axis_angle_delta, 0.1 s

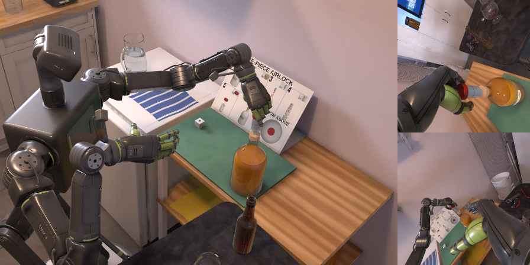R 366 -58 495, -7 95 -32, 100 7 -1, 96, tips 15 -12 123, 21 106 124, 4 106 125, -13 107 122, -28 104 102. L 605 282 350, 29 20 -93, -53 85 2, 32, tips 15 -14 125, 15 -79 126, 6 -43 74, -10 -41 66, -22 -39 59. Base. Camera 695 -887 1266, -18 73 -66, 96 29 5

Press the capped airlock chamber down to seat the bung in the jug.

right position: 0.0 0.0 0.0
left position: 0.0 0.0 0.0; gripper: 2.8; thumb: 0.0 -0.4 0.0; index: 0.0 0.5 0.0; middle: 0.0 0.0 0.0; ring: 0.0 0.0 0.0; little: 0.0 0.0 0.0
